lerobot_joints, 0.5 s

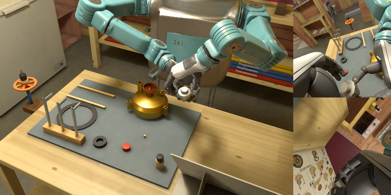R joints 114 25 -117 120 -9 -40 26, 534 52 221, 96 22 -16, -24 97 -10, 14, tips 16 29 124, 21 58 125, 5 57 125. L joints 96 12 -52 61 90 -97 -16, 546 45 265, -24 5 -97, -34 93 13, 51, tips 15 -13 125, 21 -79 125, 4 -79 126. Torso joints 287. Base. Camera 1243 112 792, -75 -20 -64, -27 96 1
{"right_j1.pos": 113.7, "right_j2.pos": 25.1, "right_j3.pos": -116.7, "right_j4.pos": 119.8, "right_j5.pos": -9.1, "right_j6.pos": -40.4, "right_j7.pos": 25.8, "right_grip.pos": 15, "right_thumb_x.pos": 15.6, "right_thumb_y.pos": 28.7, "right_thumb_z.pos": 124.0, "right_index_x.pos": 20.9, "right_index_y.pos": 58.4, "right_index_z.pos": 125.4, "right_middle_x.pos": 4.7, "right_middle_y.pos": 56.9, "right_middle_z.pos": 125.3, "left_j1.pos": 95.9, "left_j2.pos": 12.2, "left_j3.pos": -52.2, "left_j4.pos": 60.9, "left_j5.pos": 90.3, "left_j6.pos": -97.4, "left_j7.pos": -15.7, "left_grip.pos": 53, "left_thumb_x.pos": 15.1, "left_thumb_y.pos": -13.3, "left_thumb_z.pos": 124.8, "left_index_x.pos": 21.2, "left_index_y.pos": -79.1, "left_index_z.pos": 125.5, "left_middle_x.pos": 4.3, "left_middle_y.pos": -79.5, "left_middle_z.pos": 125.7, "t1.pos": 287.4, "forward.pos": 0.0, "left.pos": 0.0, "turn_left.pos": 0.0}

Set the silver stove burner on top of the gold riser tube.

{"right_j1.pos": 113.8, "right_j2.pos": 25.1, "right_j3.pos": -116.7, "right_j4.pos": 119.8, "right_j5.pos": -9.1, "right_j6.pos": -40.4, "right_j7.pos": 25.8, "right_grip.pos": 0, "right_thumb_x.pos": 17.2, "right_thumb_y.pos": 51.7, "right_thumb_z.pos": 115.8, "right_index_x.pos": 20.0, "right_index_y.pos": 44.0, "right_index_z.pos": 119.0, "right_middle_x.pos": 4.9, "right_middle_y.pos": 48.0, "right_middle_z.pos": 121.3, "left_j1.pos": 93.5, "left_j2.pos": 13.4, "left_j3.pos": -52.0, "left_j4.pos": 63.5, "left_j5.pos": 90.4, "left_j6.pos": -96.7, "left_j7.pos": -15.9, "left_grip.pos": 36, "left_thumb_x.pos": 15.2, "left_thumb_y.pos": -21.4, "left_thumb_z.pos": 124.8, "left_index_x.pos": 21.2, "left_index_y.pos": -69.8, "left_index_z.pos": 125.5, "left_middle_x.pos": 4.3, "left_middle_y.pos": -68.4, "left_middle_z.pos": 125.7, "t1.pos": 287.5, "forward.pos": 0.0, "left.pos": 0.0, "turn_left.pos": 0.0}
